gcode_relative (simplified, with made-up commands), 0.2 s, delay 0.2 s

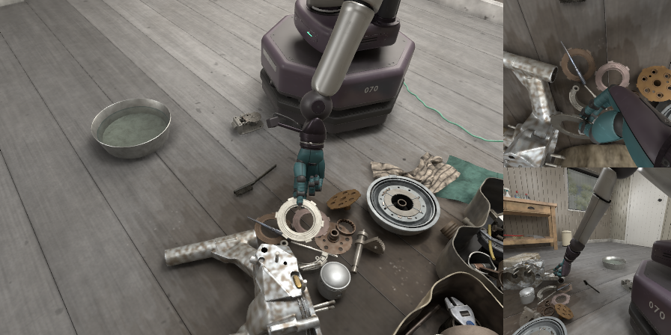R 376 584 159, 41 85 -34, -16 -30 -94, 0, tips 15 39 124, 24 51 126, 6 52 125, -10 42 56, -22 42 51. Camera 643 1070 844, -20 -67 -72, -96 29 -1

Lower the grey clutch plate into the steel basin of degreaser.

G91 G1 X29.4 Y-45.1 Z2.2 A-0.9 B0.5 C-5.3 S0.0
